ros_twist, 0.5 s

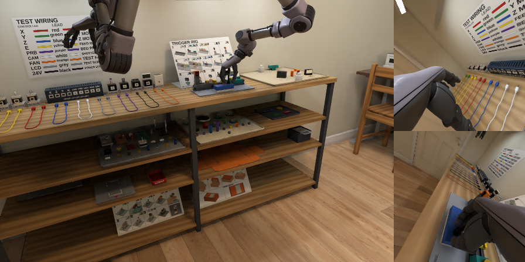R 296 -355 909, 0 1 -100, 49 87 1, 24, tips 15 27 124, 22 67 125, 5 66 125, -11 40 66, -27 38 59. L 472 334 1141, 12 23 -97, -62 -74 -25, 96, tips 15 12 123, 26 -105 124, 5 -106 125, -16 -106 122, -40 -102 103. Base. Camera -772 635 1236, 75 -53 -39, -59 -80 -5

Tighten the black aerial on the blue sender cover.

right_twist: {linear: {x: 0.002, y: -0.001, z: -0.002}, angular: {x: 0.00, y: 0.00, z: -0.30}}
right_gripper: {position: 0.010}
right_thumb: {thumb_x: 0.000, thumb_y: 0.012, thumb_z: 0.000}
right_index: {index_x: -0.001, index_y: -0.009, index_z: 0.000}
right_middle: {middle_x: 0.000, middle_y: -0.008, middle_z: 0.000}
right_ring: {ring_x: 0.000, ring_y: 0.000, ring_z: 0.000}
right_little: {little_x: 0.000, little_y: 0.000, little_z: 0.000}
left_twist: {linear: {x: 0.000, y: 0.000, z: 0.000}, angular: {x: 0.00, y: 0.00, z: 0.00}}
left_gripper: {position: 0.096}
left_thumb: {thumb_x: 0.000, thumb_y: 0.000, thumb_z: 0.000}
left_index: {index_x: 0.000, index_y: 0.000, index_z: 0.000}
left_middle: {middle_x: 0.000, middle_y: 0.000, middle_z: 0.000}
left_ring: {ring_x: 0.000, ring_y: 0.000, ring_z: 0.000}
left_little: {little_x: 0.000, little_y: 0.000, little_z: 0.000}
cmd_vel: {linear: {x: 0.000, y: 0.000}, angular: {z: 0.000}}
